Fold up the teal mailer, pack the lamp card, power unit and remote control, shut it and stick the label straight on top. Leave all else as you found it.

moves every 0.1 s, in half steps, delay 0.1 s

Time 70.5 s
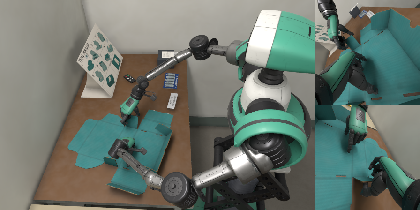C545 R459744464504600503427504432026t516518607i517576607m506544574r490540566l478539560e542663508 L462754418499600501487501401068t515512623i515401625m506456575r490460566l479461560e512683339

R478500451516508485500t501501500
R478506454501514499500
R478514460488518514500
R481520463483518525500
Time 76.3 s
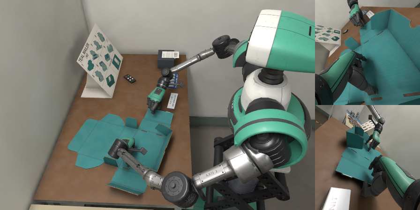C545 R492752488484594471454467418026t517519606i517576607m506544574r490540566l478539560e579674527 L462754418499600501487501401068t515512622i515401626m506456575r490460566l479461560e512683339

hold
R495494489500500500500
R495488486503500497500
R493484481511500492500t500503499e490474507
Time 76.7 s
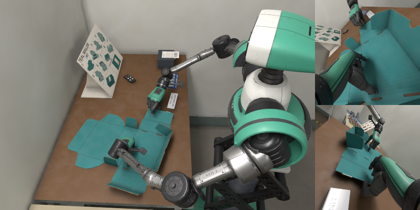C545 R491751488484595472454468417026t517519606i517576607m506544574r490540566l478539560e579673528 L462754418499600501487501401068t515512622i515401626m506456575r490460566l479461560e512683339

R492484480521500488500
R492484477526500486500 Li500507501
R491488476527500485500
R491490476527500485500
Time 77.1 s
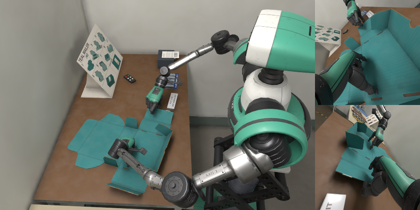C545 R491748486493599488452486413026t516519606i517576607m506544574r490540566l478539560e576667529 L462754418499600501487501401068t515512622i515401625m506456575r490460566l479461560e512683339

R489490474527500485500t501503500 Lt502496501
R491490473527500485500
R489492471529500484500t500503500
R489494471527500485500 Li501507502
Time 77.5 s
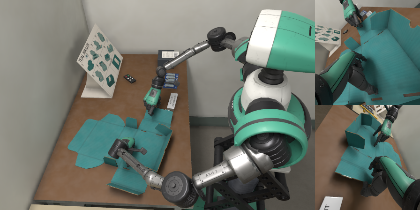C545 R490745483504600507452508413027t516517607i517576607m506544574r490540566l478539560e569663528 L462754418499600501486501401068t515512622i515401625m506456575r490460566l479461560e512683339

R489496469527500485500t501504499
R491498467527500485500 Lt503496500
R488498464527500485500t501506498
R488502462524500488500t502506498e443488466 Lt503497500
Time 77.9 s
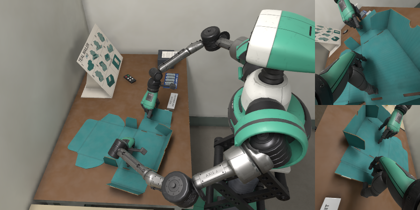C545 R489743480514596526454530416028t516517607i517576607m506544574r490540566l478539560e560660523 L462754418499600501486501401068t516512622i515401626m506456575r490460566l479461560e512683339

R487504457519500490500 Lt503496501
R487504454503500497500t501506498 Li501507501
R487506452486500505500 Li501506501
R488508456473500512500t501504499
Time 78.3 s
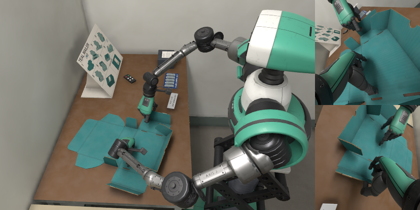C545 R486741471516594530454534418024t516521605i517576607m506544574r490540566l478539560e553659519 L462754418499600501487501401068t516511622i515401625m506456575r490460566l479461560e512683339

R491510462466500516500
R491510467466502516500t502500501
R492510472470502515500
R491510476474500514500t502498502 Li501508502
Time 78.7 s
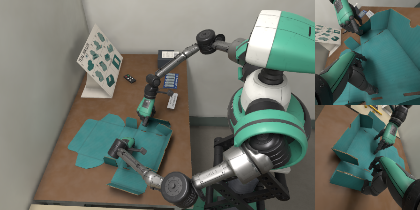C545 R484743463505599509452511413022t517523605i517576607m506544574r490540566l478539560e557664521 L462754418499600501486501401068t516511622i516401625m506456575r490460566l479461560e512683339

R493506484476500512500t501497502 Li500508502
R502484520477506511500t500497502
R514458555481510510500t500497501
R517444564486512508500t499497501e567472541
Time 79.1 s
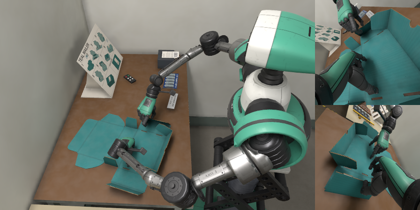C545 R484739466497600495449494414025t518520607i517576607m506544574r490540566l478539560e566665525 L462754418499600501486501401068t516511622i516401626m506456575r490460566l479461560e512683339

R513446548491508505500t499498501
R505466526496504501500t499499500 Li500507501
R498488510
Li501506501
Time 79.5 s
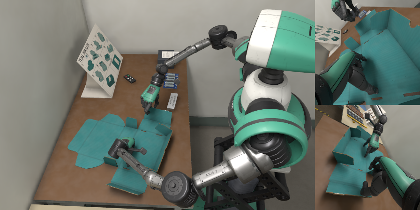C545 R486732472494599491446490417026t517518607i517576607m506544574r490540566l478539560e572661529 L462754418499600501486501401068t516511622i515401625m506456575r490460566l479461560e512683339

hold
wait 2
Li500507502
hold
hold
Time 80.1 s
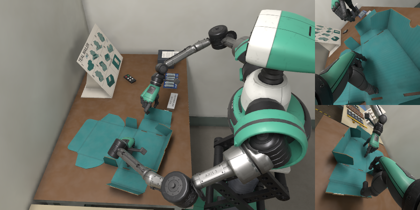C545 R486732472494599491446490417026t516518607i517576607m506544574r490540566l478539560e572661529 L462754418499600501486501401068t516511622i516401626m506456575r490460566l479461560e512683339

Li500507501
Li500506501
Li500505501
hold
hold
Li500505501
hold
hold
Li500504501
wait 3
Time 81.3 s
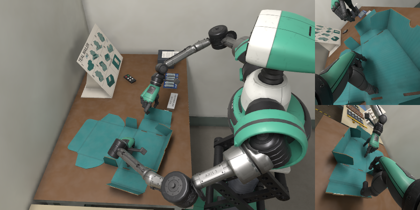C545 R486732472494599491446490417026t516518607i517576607m506544574r490540566l478539560e572661529 L462754418499600501486500401067t516511622i515401626m506456575r490460566l479461560e512683339

R458502493500492500500t500504499i500496500 L516498499499496499500
R415504484501486501500t500506499i500495499r500500499l501500499 L527480502499494499500e501486466
R394504477503480503500t500502500i500498500r500500499l501500500 L537476506500492500500t501500500
R397502479504480504500t500502499i500496499l500500499 L544484508500492500500t498503500i500494498
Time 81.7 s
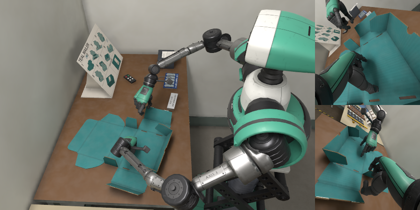C545 R472733470494599492453490412020t516522606i517572607m506544574r490540566l479539559e560665522 L466751419499600500490500401063t518508623i515404626m506456575r490460566l479461560e513681334

R410502481503482503500t501510497i502489496m500500498r500500498l500501498 L547494508500494500500t497504500i500491497
R424506484503486503500t500501500i500500501m500500501r500500501l500500501e425508428 L538500508500494500500i500491497
R447518488503490503500r500500501l500500501 L525506506i500495499
R466530494503494503500t500495502 L518512505500498497500
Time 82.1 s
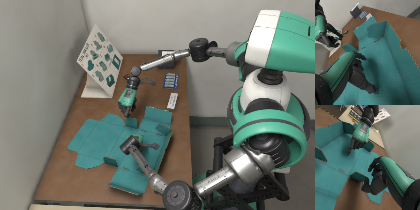C545 R457734467494600493463491407016t517525606i517569607m506544574r490540566l478539560e544668508 L474751420499600500494500400072t515512623i515395623m506456575r490460566l479461560e514681330

R484538498 L511518503500498497500
R494540500 L507520502
R500542500 L503520500
R500538500 L500518500
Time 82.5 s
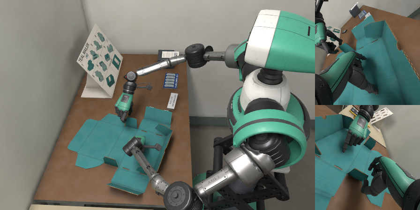C545 R455742466494600493464491407019t517523606i517571608m506544575r490540566l478539560e542672503 L476754421500600500495500400073t515513623i515394624m506456575r490460566l479461560e515682330

R500524500 L500516497
R500510500
hold
Lt500497501
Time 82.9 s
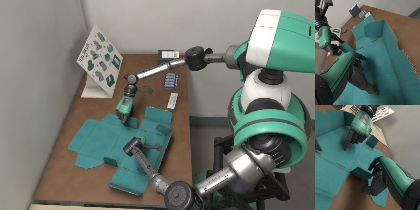C545 R455745466494600493464491407019t517523606i517571608m506544575r490540566l478539560e542674502 L476754421500600500495500400074t515514622i515395624m506456575r490460566l479461560e515683331

L502514496500500500500
Rt500503500i500497500
Rt501505500i501495500 Lt499497501
Ri501495500 Lt500496501
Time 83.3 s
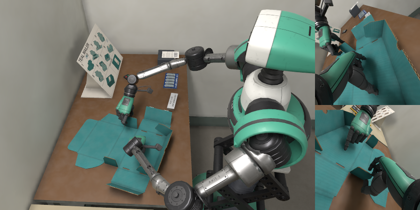C545 R455745466494600493464491407016t517525607i517569608m506544575r490540566l478539560e542674502 L476754421500600500495500400073t515514622i515394624m506456575r490460566l479461560e515683330

Ri500495500
Ri500495500
Rt500501500i501495500
Rt500502500i501494500 Lt500495501
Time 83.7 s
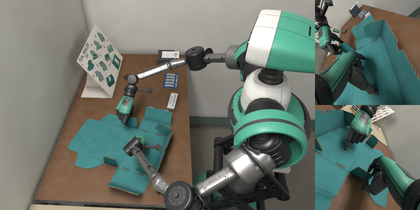C545 R455745466494600493464491407010t518528607i518563608m506544575r490540566l478539560e542674502 L476754421500600500495500400073t515513622i515394624m506456575r490460566l479461560e515682330

Rt500503500i501494500
Rt500504500i500494500 Lt500494501
Rt500504500i500494500
Rt500504500i501494500
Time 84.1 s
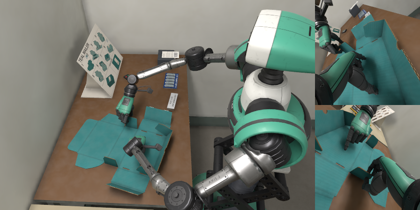C545 R455745466494600493464491407003t518532607i518556609m506544574r490540566l478539560e542674502 L476754420500600499495499400073t515512622i515393623m506456575r490460566l479461560e515682330

Rt500503500i501495499
Rt500503500
Rt500504499
Rt500501498i500497498m500500499
Rt501505496i501493496m500500497r500500497l501500497 Li500502501
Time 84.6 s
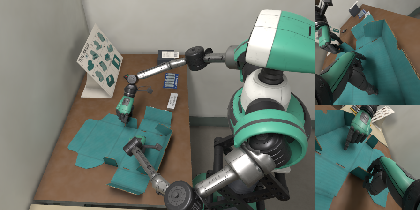C545 R455745466494600493464491407000t518536607i519552608m506544575r490540566l478539560e542674502 L476754420500600499495499400073t515513622i515393623m506456575r490460566l479461560e515682330

Rt501509494i502490494
Rt501511494i502490494m500500497r500500497
Rt501508497i502493496m500500497r500500497l501501497
Rt501508496i502492495m500500497 Lt499495501i500503501
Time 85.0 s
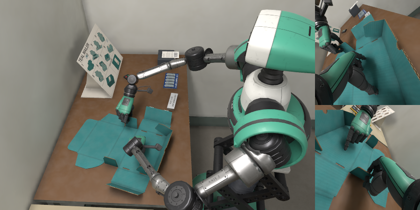C545 R455745466494600493464491407000t518536606i519550607m506544571r490540563l479539557e542674502 L476754420500600499495499400073t515513622i515393623m506456575r490460566l479461560e515682330

R499500501t501511495i502490494m500500497r500500497
R504496499504500504500t501512494i502489493m500500497r500500497l500500498
R513490496508502509500t501513494m500500497l500500498
R521484493511502512500t501513493i502488491m500500497r500501497l500500498
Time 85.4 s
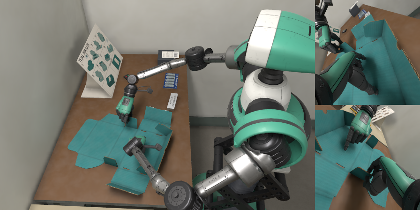C545 R455745466491600495464492407000t518536606i520550608m506544568r490540560l479540554e544673505 L476754420500600499495499400073t515513622i515394623m506456575r490460566l479461560e515682330

R530482491514502514500t502514492i503486490m500500497l500501498
R537482487518500519500t502515490i503484488m500500497e536464554
R544484485521500522500t502516490i503484487r500501499 Li498504501
R548488481521500524500t502518489i504483486m500501498l500501499
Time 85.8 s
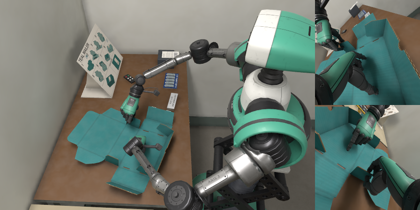C545 R461742465480598507464499407000t518537607i519550609m506544564r490541557l478541552e551667515 L476754421500600499495499400073t516513622i517394624m506456575r490460566l479461560e515683331

R554494479521500524500r500501499 L497516494
R556504477522498523500 Lt497495501i498504501
R556516477522496523500 Lt496495501
R553530480519496520500r499501499 Li497503501
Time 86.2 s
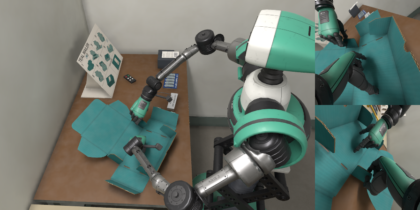C545 R470740462462590521464507407000t517537607i519551609m506545562r490542556l478542551e557662521 L476754421500600499495499400072t517513622i516394624m506456575r490460566l479461560e515683331

R546538484517498517500 Lt496495501
R531542492514498512500 Lt496495501
R518542496513498507500
R506536503
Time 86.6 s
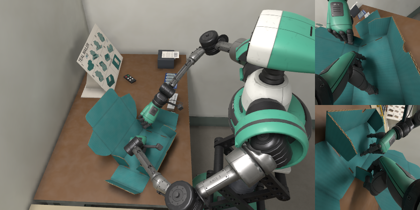C545 R478742458450582529464511407000t517536606i519550608m506545562r490543556l478542551e562667523 L477754421500600499495499400072t515512622i515394624m506456575r490460566l479461560e515683331

R500530506
hold
hold
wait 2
Li500503501
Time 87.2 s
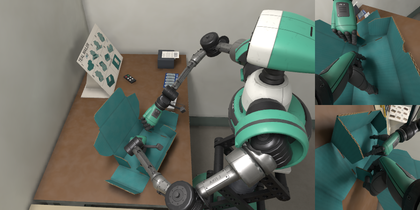C545 R479743458449581530464513407000t517535606i519550607m506545562r490543556l478542551e562668523 L477754421500600499495499400071t515511623i515394624m506456575r490460566l479461560e515683331

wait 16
Li500504500
Li500504501
Li500505501
Li500506502
Li499507502
Lt496496500i499509502
Li499510503
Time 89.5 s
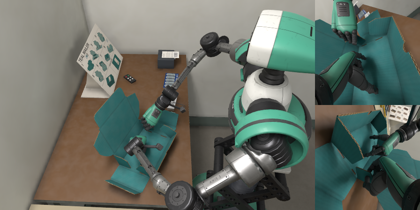C545 R479743458449581530464513407000t517535606i519550607m506545562r490543556l478542551e562668523 L477754421500600499495499400071t516512623i515395623m506456575r490460566l479461560e515683331

Li500511503
Lt495495500i500512503
Lt496495501i501512503
Li501512503
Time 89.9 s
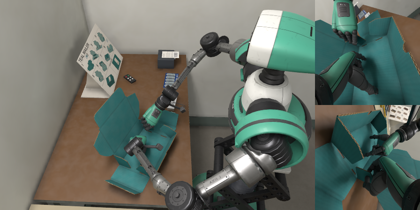C545 R479743458449581530464513407000t517535606i519550607m506545562r490543556l478542551e562668523 L477754421500600500495500400070t515512622i515397624m506456575r490460566l479461560e515683330

hold
R496522510502502496500
R500514514496512490500
R507510516492518486500
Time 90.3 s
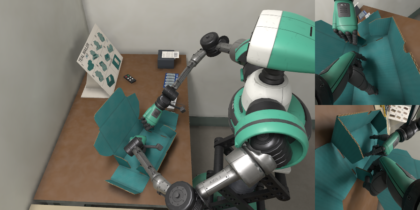C545 R479743458452582531462512408000t517536606i519550607m506545562r490543556l478542551e562668523 L476754421500600501495501400070t515513622i515399625m506456575r490460566l479461560e515683330

R513512510495516491500
R520516503501510499500
R524520499508504503500 Lt495495500
R523520498511502506500e506512497
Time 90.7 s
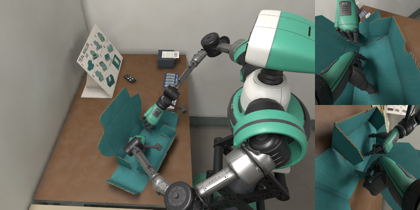C545 R483744459455583533456511411000t517536607i519550608m506545562r490543556l478542551e565670524 L476754421500600500495501400070t516512622i516398625m506456575r490460566l479461560e515683330

hold
hold
Li499510502
Li498510502
